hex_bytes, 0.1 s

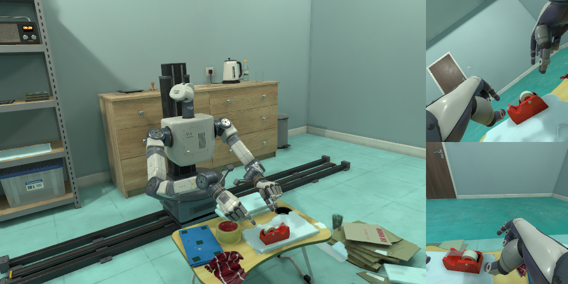R 109 571 961, 66 75 -5, 16 -21 -96, 47, tips 15 4 125, 15 89 125, 6 43 74, -10 40 66, -21 39 60. L 224 588 1072, 24 69 -69, -24 73 64, 11, tips 15 -28 125, 15 -65 126, 6 -44 75, -10 -40 66, -22 -39 60. Base. Camera 978, -1 27 96, 100 5 0

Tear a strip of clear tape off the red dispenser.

8187FF8718867E17AD8138008008008008008008008008008008008008008008008067FE8027FF7F2805E24800800800800800800800800800800800800800800800800800800
